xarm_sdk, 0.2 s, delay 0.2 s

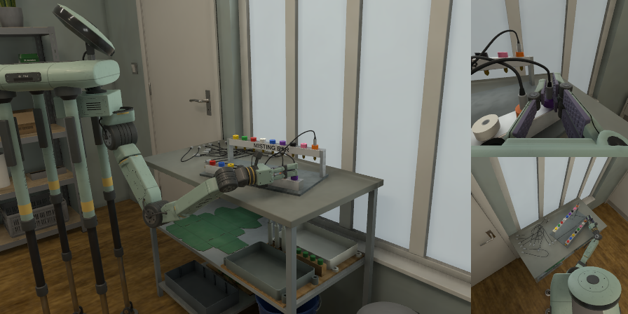R 884 -249 886, 96 28 1, 28 -96 1, 11. Base. Camera 644 -1546 1313, 3 96 -27, 100 -4 -4
arm.set_servo_cartesian([884.1, -248.5, 886.2, 52.8, -89.1, 143.6])
arm.set_gripper_position(78)
base.move(0.0, 0.0, 0.0)

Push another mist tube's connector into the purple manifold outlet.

arm.set_servo_cartesian([884.0, -249.5, 888.8, 44.6, -88.7, 151.7])
arm.set_gripper_position(172)
base.move(-0.1, 0.1, 0.0)
